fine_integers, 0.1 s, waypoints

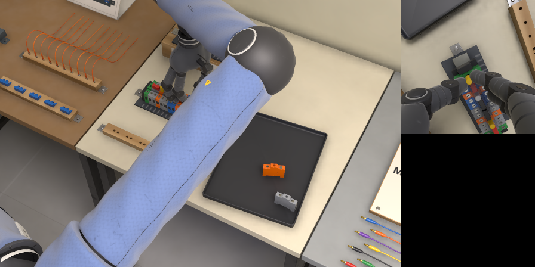R 740 109 907, -8 -7 -99, -97 22 6, 16, tips 0 -12 177, 15 12 177, -15 42 178. Base. Camera 27 -706 2181, 40 44 -80, 72 -69 -2
74029,10853,90744,19011,-23682,128,1619,0,-1175,17668,1517,1161,17729,-1517,4227,17820,0,0,0

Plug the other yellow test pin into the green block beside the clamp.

74006,10920,90227,19008,-23680,140,99,0,-674,17485,1517,370,17428,-1517,4219,17827,-1,-9,-4
